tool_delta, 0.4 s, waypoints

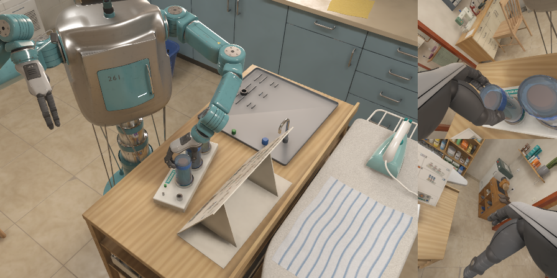R -429 700 791, 0 100 0, 43 0 -90, 96, tips 15 -12 123, 21 106 124, 4 106 125. L -93 1004 868, -1 100 0, 98 0 20, 50, tips 18 -14 125, 23 -80 125, 5 -78 125. Base. Camera 1142, 0 72 70, 100 0 0

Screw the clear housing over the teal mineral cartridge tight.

R500499500 L500500500500500517484t496475495i499513498m501510498 B500500500
